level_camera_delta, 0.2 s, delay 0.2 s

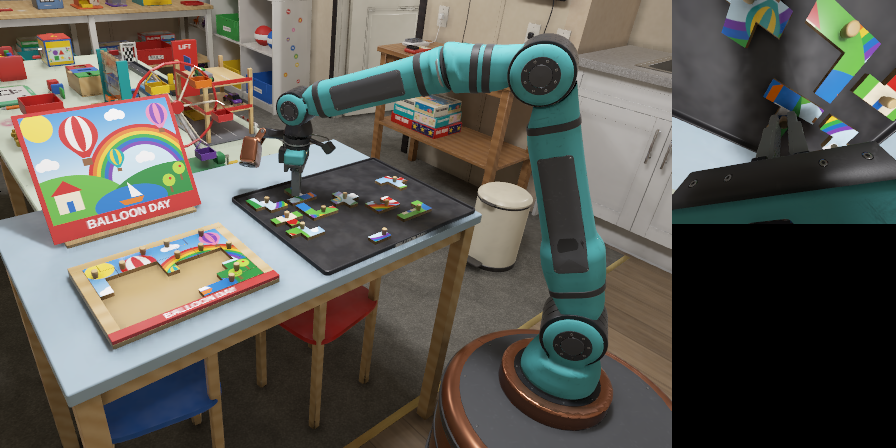R -68 615 1219, 0 100 0, -10 0 -99, 11. Camera 1422, 3 50 86, 100 -6 0

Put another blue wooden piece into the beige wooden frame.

R500484499500500500489
